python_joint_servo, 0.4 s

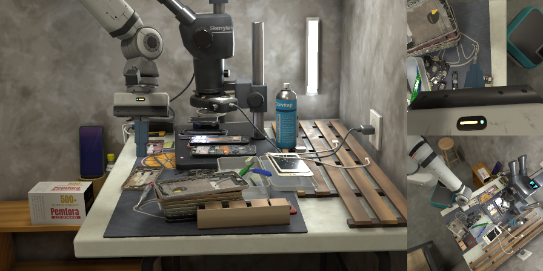R joints -70 48 93 -20 51 129, 303 497 103, 20 -24 -95, -70 -71 3, 0. Torso joints 508. Camera 1230 -196 450, -70 66 -27, 69 72 -4
arm.servo_j([-1.224, 0.832, 1.623, -0.357, 0.882, 2.249])
arm.gripper.move(0.000)
torso.move(0.508)

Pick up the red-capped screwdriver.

arm.servo_j([-1.187, 0.780, 1.710, -0.252, 0.693, 1.451])
arm.gripper.move(0.014)
